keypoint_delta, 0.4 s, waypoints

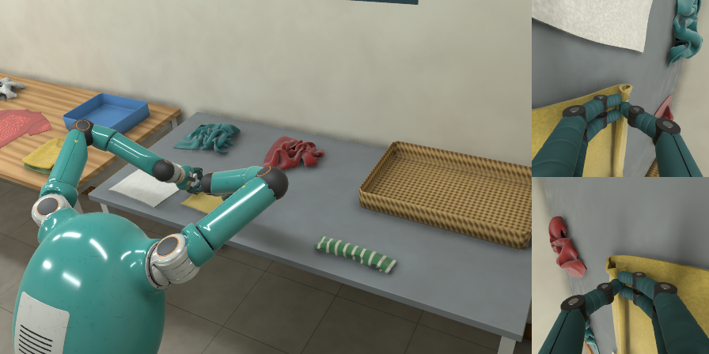R -183 1121 1539, 36 69 63, -35 72 -60, 0, tips 0 -5 143, 12 5 144, -12 6 145. L -352 1119 1637, 36 69 63, 34 -73 60, 0, tips 0 6 143, 12 -6 144, -12 -6 144. Base. Camera 1153, -5 56 82, 100 10 0

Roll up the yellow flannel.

R499502498500501500500500500t500517490i500487493m500485492 L498503498499500499499500499t500481489i500512494m500514493 B500500500
